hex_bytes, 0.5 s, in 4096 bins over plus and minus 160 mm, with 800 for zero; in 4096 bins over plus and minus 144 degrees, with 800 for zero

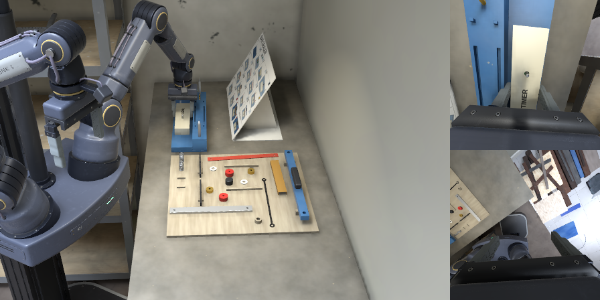R -292 617 919, 0 100 0, -45 0 -89, 110. L -161 1085 1843, -4 100 0, -100 -4 -3, 56. Base. Camera 1138, 0 56 83, 100 0 0

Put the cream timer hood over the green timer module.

8028078018008008000007DD80880C800800800933800800800
